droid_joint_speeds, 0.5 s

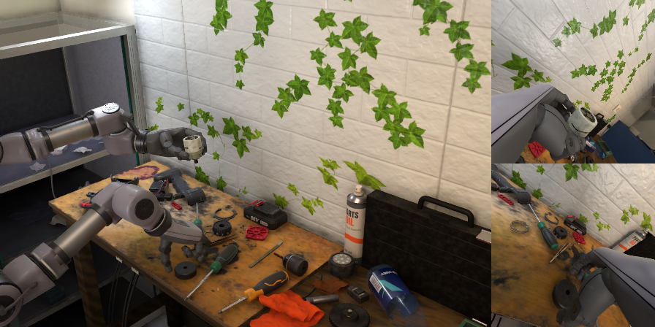R joints 19 0 94 -6 -76 10, 579 -288 735, 0 0 -100, 98 -17 0, 64, tips 15 8 124, 24 87 126, 5 86 125, -11 40 66, -27 37 59. L joints 56 -22 41 64 -44 7, 710 -193 946, -11 -98 -14, -99 12 -8, 32, tips 15 -22 124, 23 -73 125, 5 -65 126, -12 -43 56, -28 -40 51. Torso joints 328. Base. Camera -29 -1119 1462, 64 64 -43, 70 -71 -3

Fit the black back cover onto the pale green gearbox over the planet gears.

[-0.03, 0.00, -0.07, 0.00, 0.10, 0.01, 0.34, 0.000, 0.000, 0.000, 0.000, 0.000, 0.000, 0.000, 0.000, 0.000, 0.000, 0.000, 0.000, 0.000, 0.000, 0.000, 0.00, 0.00, 0.00, 0.00, 0.00, 0.00, 0.82, 0.000, 0.000, 0.000, 0.000, 0.000, 0.000, 0.000, 0.000, 0.000, 0.000, 0.000, 0.000, 0.000, 0.000, 0.000, 0.000, 0.000, 0.000, 0.000]
